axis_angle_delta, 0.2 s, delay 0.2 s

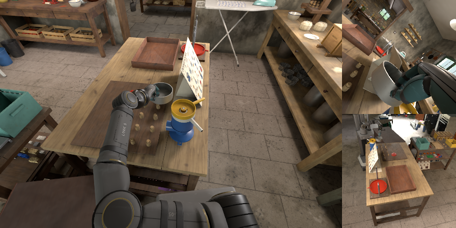R 543 174 257, 35 -23 -91, 75 -51 42, 0, tips 12 34 104, 17 45 105, 3 46 105. Base. Head -6 49. Camera 17 152 740, 66 -7 -75, -10 -99 0

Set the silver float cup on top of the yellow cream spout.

position: -5.4 -8.1 0.3; rotation: -0.04 0.01 -1.00 18.5; thumb: 0.1 0.9 -0.3; index: 0.0 -0.7 -0.3; middle: 0.0 -0.3 -0.1
base: 0.0 0.0 0.0
